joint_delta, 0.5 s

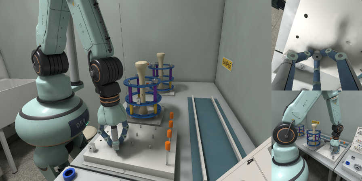R joints 23 27 126 5 23 -27, 354 -159 17, 0 0 -100, 100 -1 0, 21, tips 0 -18 146, 17 9 145, -16 9 146. Torso joints 313. Base. Camera 560 -535 349, -29 90 -33, 96 29 -6

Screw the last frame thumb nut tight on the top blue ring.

R469446516486540469485t500509496i488493495m513493494 B500500500
